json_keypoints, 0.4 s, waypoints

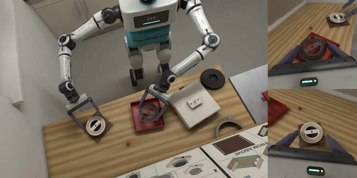R 601 -485 73, 64 27 -72, 39 -92 0, 128. L 625 -122 82, 53 -57 -62, -74 -67 -1, 123. Base. Camera 899 -142 1181, -37 -3 -93, 17 98 -10
{"right": {"points": [524.8, -518.1, 159.2, 572.6, -417.3, 73.1, 630.3, -553.3, 72.6]}, "left": {"points": [561.6, -53.1, 156.5, 572.0, -170.2, 80.9, 678.0, -74.1, 82.2]}, "base": [0.0, 0.0, 0.000]}

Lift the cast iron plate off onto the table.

{"right": {"points": [524.6, -517.9, 159.8, 572.2, -416.9, 73.8, 630.1, -553.1, 73.2]}, "left": {"points": [563.1, -61.6, 151.2, 574.5, -175.9, 76.2, 675.3, -89.2, 77.2]}}
